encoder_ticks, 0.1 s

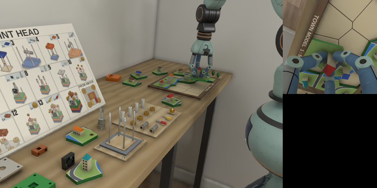R joints 34 23 120 10 30 -42, 326 -235 66, 1 0 -100, 100 -2 1, 14, tips 0 -14 146, 13 8 146, -13 8 146. Torso joints 269. Base. Camera 10 850 380, 45 -82 -36, -86 -50 7
2440,2313,3417,2164,2387,1570,14,0,-14,146,13,8,146,-13,8,146,269,0,0,2048

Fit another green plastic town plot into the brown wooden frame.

2435,2343,3420,2172,2355,1549,1,0,-8,143,3,3,141,-2,3,141,269,0,0,2048
